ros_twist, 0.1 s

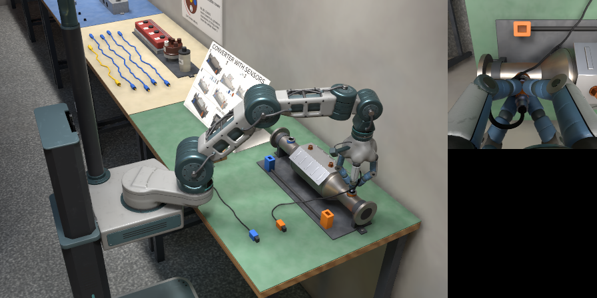R 635 -281 155, 0 0 -100, 65 76 0, 11, tips 0 -14 158, 14 0 157, 0 16 158, -17 0 157. Base. Camera -210 -1246 1118, 33 75 -57, 92 -40 0

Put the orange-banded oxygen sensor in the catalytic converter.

twist: {linear: {x: -0.003, y: 0.002, z: -0.037}, angular: {x: 0.00, y: 0.00, z: 0.00}}
gripper: {position: 0.000}
thumb: {thumb_x: 0.000, thumb_y: 0.000, thumb_z: 0.000}
index: {index_x: 0.000, index_y: 0.000, index_z: 0.000}
middle: {middle_x: 0.000, middle_y: 0.000, middle_z: 0.000}
ring: {ring_x: 0.000, ring_y: 0.000, ring_z: 0.000}
cmd_vel: {linear: {x: 0.000, y: 0.000}, angular: {z: 0.00}}
